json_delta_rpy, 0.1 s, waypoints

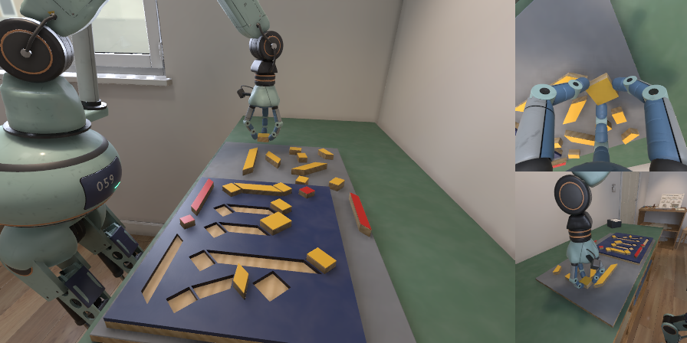R 435 252 66, 0 1 -100, 86 51 1, 38, tips 0 -27 146, 22 13 146, -24 15 146. Base. Camera 514 -565 324, -10 90 -43, 99 12 2

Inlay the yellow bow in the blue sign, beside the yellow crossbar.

{"arm": {"position": {"x": 9.9, "y": -75.1, "z": 3.3}, "rotation": {"roll": 0.2, "pitch": -0.1, "yaw": 6.0}, "grip": 0.16, "thumb": {"thumb_x": 0.0, "thumb_y": 4.3, "thumb_z": -1.3}, "index": {"index_x": -3.6, "index_y": -2.2, "index_z": -1.5}, "middle": {"middle_x": 3.2, "middle_y": -2.8, "middle_z": -1.0}}, "base": {"forward": -0.1, "left": 0.1, "turn_left": 0.0}}
